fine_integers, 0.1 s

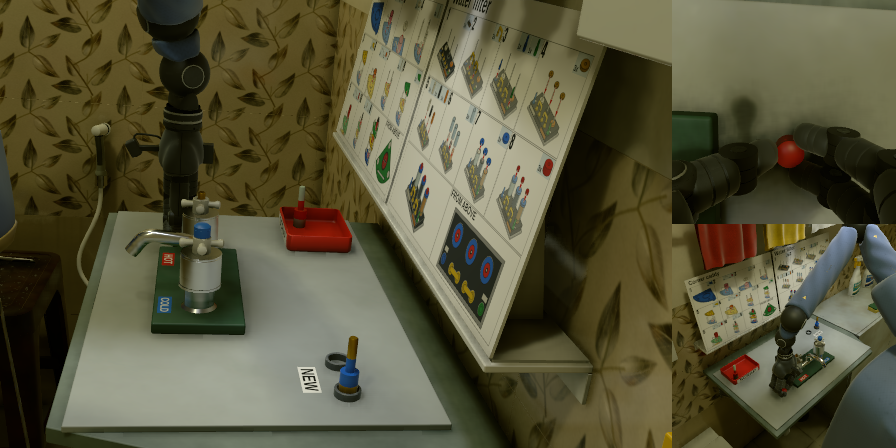R 440 160 29, -1 2 -100, -28 96 2, 8, tips 0 -15 173, 15 16 176, -15 14 176. Camera 816 -1072 510, -9 94 -33, 99 13 10
43973,16026,2860,4413,-31031,-297,785,0,-1530,17346,1517,1585,17581,-1517,1426,17573

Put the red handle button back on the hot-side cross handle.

43988,15999,3369,4412,-31022,-316,0,0,524,16350,1517,-143,16879,-1517,-196,16867
